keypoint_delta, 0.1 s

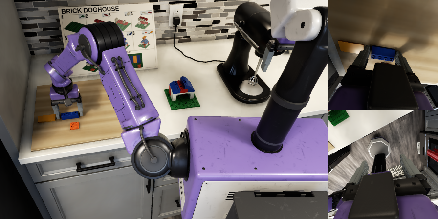R 392 469 701, 0 100 0, 100 0 4, 94. L -317 771 757, 0 100 0, 97 0 24, 75. Base. Camera 795, 5 69 72, 100 -7 0

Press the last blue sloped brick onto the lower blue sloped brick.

R500500500 L500500500461500491539500509 B500500500
